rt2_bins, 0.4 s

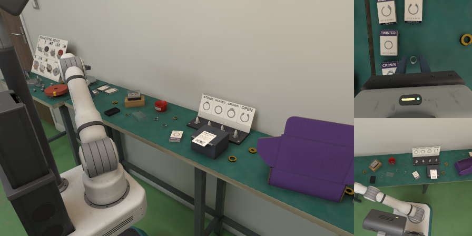R 328 709 834, 42 10 -90, 23 -97 0, 32. Base. Camera -162 -684 1442, 56 67 -50, 76 -65 -3

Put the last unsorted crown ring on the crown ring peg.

0 129 128 114 128 128 128 182 128 128 128
